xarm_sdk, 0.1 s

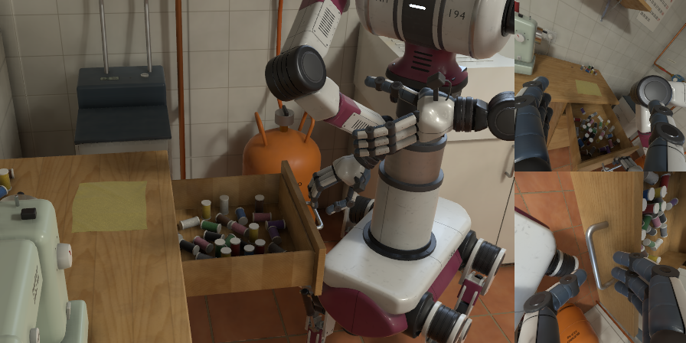R 231 -139 99, 37 -45 -81, 52 -63 58, 32, tips 0 -27 145, 23 25 145, 0 23 147, -23 26 145. L 472 51 496, 31 -94 -13, -86 -34 38, 126, tips 0 76 145, 23 -74 147, 0 -74 147, -23 -74 147. Camera 1453 472 984, -72 -48 -51, -57 82 3
right.set_servo_cartesian([231.1, -139.3, 99.2, 144.3, 0.0, 39.4])
right.set_gripper_position(216)
right.move_thumb(0.0, -27.3, 144.6)
right.move_index(23.0, 25.3, 145.3)
right.move_middle(0.0, 22.5, 146.8)
right.move_ring(-23.0, 26.2, 145.4)
left.set_servo_cartesian([471.7, 50.9, 495.7, 109.6, -66.4, 0.2])
left.set_gripper_position(850)
left.move_thumb(0.0, 75.7, 144.9)
left.move_index(23.0, -74.1, 146.5)
left.move_middle(0.0, -74.1, 146.5)
left.move_ring(-23.0, -74.1, 146.5)

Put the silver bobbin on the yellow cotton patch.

right.set_servo_cartesian([232.0, -138.8, 138.2, 144.1, 0.1, 39.4])
right.set_gripper_position(199)
right.move_thumb(0.0, -24.5, 144.3)
right.move_index(23.0, 23.1, 146.0)
right.move_middle(0.0, 23.6, 147.0)
right.move_ring(-23.0, 22.8, 146.5)
left.set_servo_cartesian([471.5, 50.8, 495.8, 109.7, -66.4, 0.1])
